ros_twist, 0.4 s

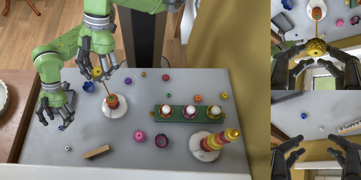R 478 -438 124, 55 -24 -80, 40 92 0, 56, tips 18 -36 147, 18 36 147, -18 36 146, -18 -36 146. L 421 -233 319, 36 -27 -89, 59 80 -1, 40, tips 18 28 147, 18 -28 147, -18 -11 143, -18 11 143. Base. Camera 697 -135 753, -43 2 -90, 16 99 -5

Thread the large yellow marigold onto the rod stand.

right_twist: {linear: {x: 0.000, y: 0.000, z: 0.000}, angular: {x: 0.00, y: 0.00, z: 0.00}}
right_gripper: {position: 0.056}
right_thumb: {thumb_x: 0.000, thumb_y: 0.000, thumb_z: 0.000}
right_index: {index_x: 0.000, index_y: 0.000, index_z: 0.000}
right_middle: {middle_x: 0.000, middle_y: 0.000, middle_z: 0.000}
right_ring: {ring_x: 0.000, ring_y: 0.000, ring_z: 0.000}
left_twist: {linear: {x: 0.000, y: 0.002, z: -0.072}, angular: {x: 0.00, y: -0.02, z: 0.00}}
left_gripper: {position: 0.026}
left_thumb: {thumb_x: 0.000, thumb_y: 0.000, thumb_z: 0.000}
left_index: {index_x: 0.000, index_y: 0.000, index_z: 0.000}
left_middle: {middle_x: 0.000, middle_y: 0.000, middle_z: 0.000}
left_ring: {ring_x: 0.000, ring_y: 0.000, ring_z: 0.000}
cmd_vel: {linear: {x: 0.000, y: 0.000}, angular: {z: 0.000}}
